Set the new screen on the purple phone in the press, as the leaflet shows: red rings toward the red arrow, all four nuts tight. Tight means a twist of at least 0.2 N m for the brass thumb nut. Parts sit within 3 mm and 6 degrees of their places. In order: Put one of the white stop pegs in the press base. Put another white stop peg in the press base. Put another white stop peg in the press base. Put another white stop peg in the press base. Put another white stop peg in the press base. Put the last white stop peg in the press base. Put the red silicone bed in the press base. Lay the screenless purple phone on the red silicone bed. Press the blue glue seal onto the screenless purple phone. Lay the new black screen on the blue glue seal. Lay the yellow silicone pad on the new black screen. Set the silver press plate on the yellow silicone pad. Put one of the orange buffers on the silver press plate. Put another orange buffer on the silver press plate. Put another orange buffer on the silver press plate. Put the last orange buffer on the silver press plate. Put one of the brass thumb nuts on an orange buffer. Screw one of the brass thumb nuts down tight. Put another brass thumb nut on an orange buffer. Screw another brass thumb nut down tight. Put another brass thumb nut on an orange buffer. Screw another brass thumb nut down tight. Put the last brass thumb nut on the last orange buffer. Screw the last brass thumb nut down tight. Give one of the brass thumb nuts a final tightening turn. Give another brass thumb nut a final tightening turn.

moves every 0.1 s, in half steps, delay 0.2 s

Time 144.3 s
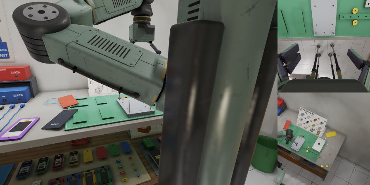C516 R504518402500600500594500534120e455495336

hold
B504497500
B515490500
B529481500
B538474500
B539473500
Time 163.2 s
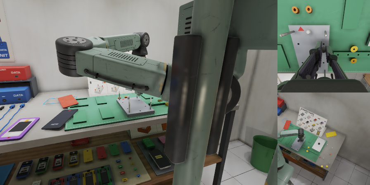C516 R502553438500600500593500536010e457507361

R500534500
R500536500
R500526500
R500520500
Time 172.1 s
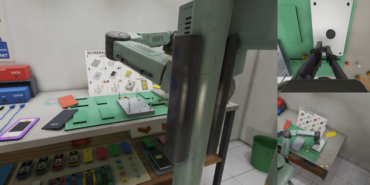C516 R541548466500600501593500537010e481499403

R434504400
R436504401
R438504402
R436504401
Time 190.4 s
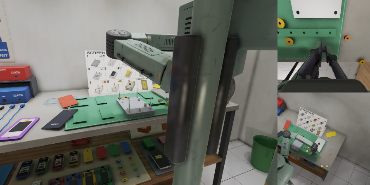C516 R562555439500600501593499537009e480498401

R390490456e438514391
R392490457e446516388
R392490457e456520390
R390490458
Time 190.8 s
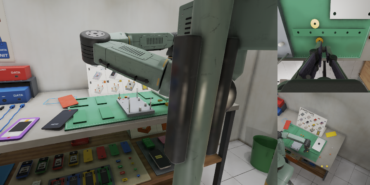C516 R540553430500600501593499537009e465501379

R390492458e475508380
R390492458e489490377
R392494459e496494382
R394496458e506488388
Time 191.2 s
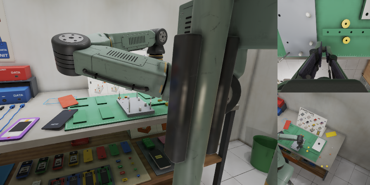C516 R517551421500600501593499537009e457505355

R402500461e511492403
R429510472e506506436
R463522485e501516470
R486520497
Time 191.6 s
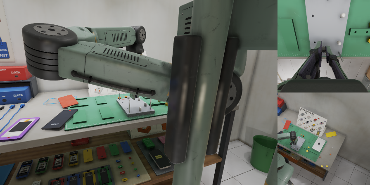C516 R495550412500600500593500537009e457504331

hold
hold
hold
R500518500
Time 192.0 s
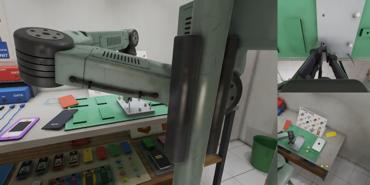C516 R490553411500600500593500537009e457506327

R498534499
R498534499
R499526502
R502520501
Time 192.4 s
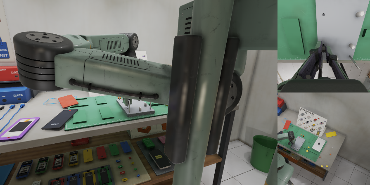C516 R490558410500600500593500537009e457508327

R500518500
hold
hold
hold
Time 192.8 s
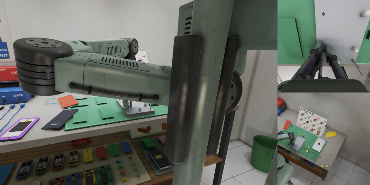C516 R490562411500600500593500537009e457510327

R500500500500500500515
hold
hold
hold
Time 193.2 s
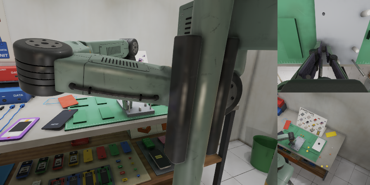C516 R490562411500600500593500537013e457510327

hold
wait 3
R500478500
R503456503
R524448525
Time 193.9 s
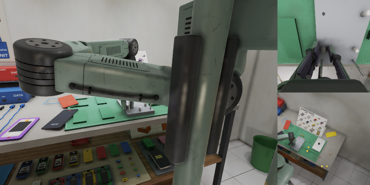C516 R490562411500600500593500537024e457510327

R549460550
R569476571
R576490580
R579496581
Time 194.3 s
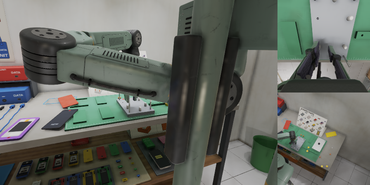C516 R495553415500600500593500537024e457505334

R581498582e521472614
R581498582
R581498582
R581498584
